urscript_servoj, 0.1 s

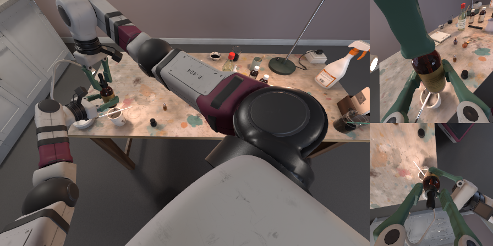R joints 77 17 29 -153 104 165, 605 -119 295, 2 16 -99, -39 91 14, 39. L joints 54 -8 51 60 -62 114, 606 -112 219, 25 -90 -37, -97 -25 -3, 43. Torso joints 880. Camera 100 -48 674, 38 -37 -85, -69 -72 0
servoj([1.3439, 0.3005, 0.5143, -2.6699, 1.8108, 2.8712]) # right
rq_move(156) # right
servoj([0.9438, -0.1362, 0.8826, 1.0502, -1.0894, 1.9930]) # left
rq_move(145) # left
set_torso([0.880])

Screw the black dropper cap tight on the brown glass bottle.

servoj([1.2151, 0.3200, 0.7763, -2.6067, 1.8376, 2.8491]) # right
servoj([0.9419, -0.1383, 0.8891, 1.0459, -1.0915, 1.9966]) # left
rq_move(171) # left
